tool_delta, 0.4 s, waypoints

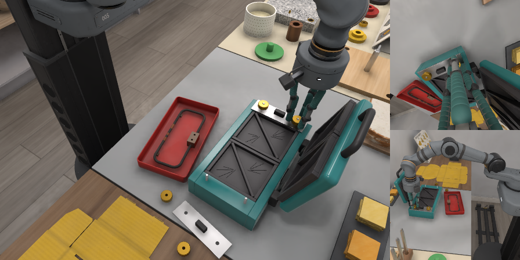R 264 560 512, 0 100 0, 96 0 -28, 25. Base. Camera 647, 1 77 64, 100 -1 0

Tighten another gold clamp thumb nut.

R501500500500500523490
